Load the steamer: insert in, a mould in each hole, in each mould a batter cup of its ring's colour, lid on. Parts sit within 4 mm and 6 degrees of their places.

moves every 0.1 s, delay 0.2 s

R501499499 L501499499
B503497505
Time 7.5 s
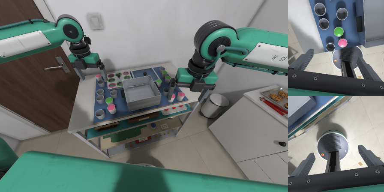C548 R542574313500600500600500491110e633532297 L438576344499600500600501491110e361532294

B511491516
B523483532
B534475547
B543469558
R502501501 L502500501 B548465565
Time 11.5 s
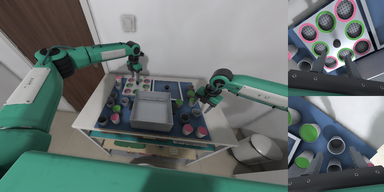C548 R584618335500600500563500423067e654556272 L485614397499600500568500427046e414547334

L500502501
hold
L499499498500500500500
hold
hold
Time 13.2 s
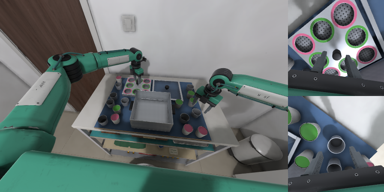C548 R583618335500600500564500423067e654556273 L487624399500600500564500423046e419554336

hold
L499501499
L499500499500500500460
L499499499500500500460
L499499499500500500460
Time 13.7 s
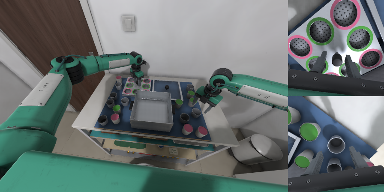C548 R583618335500600500564500423067e654555273 L486629400500600500564500423046e420556336

L499499499
L499497499
L499487499
L499474499
L500459498
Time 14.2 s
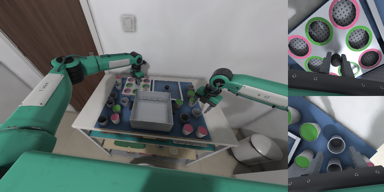C548 R583618335500600500564500423067e654555273 L486629399500600500564500423023e420556336

L499449498e501476499
L499445498e503473499
L500447496e502476498
L507461481e497481497
L513478465e492487496
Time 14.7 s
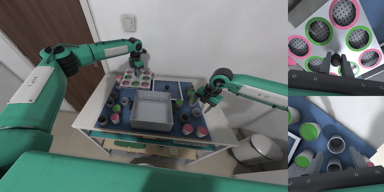C548 R583618334500600500564500423067e654556273 L487606399500600500564500423023e418545335

L517490454e490493496
L518495451e492496497
L519498450e496495498
L519498450e499495499
L519499449e502496500
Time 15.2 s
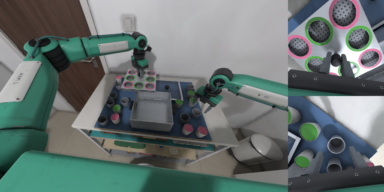C548 R583618335500600500564500423067e654555273 L495598380500600500564500423023e414538333

L519499449e504495500
L519499450
L520499450
L519501452
L516502457
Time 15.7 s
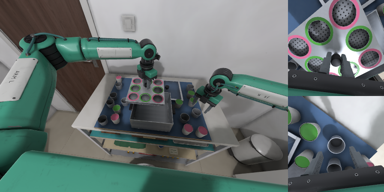C548 R583618335500600500564500423067e654555273 L507598351500600500564500423023e415535332

L512504466500500500500e512497502
L508505476
L504503487
hold
hold
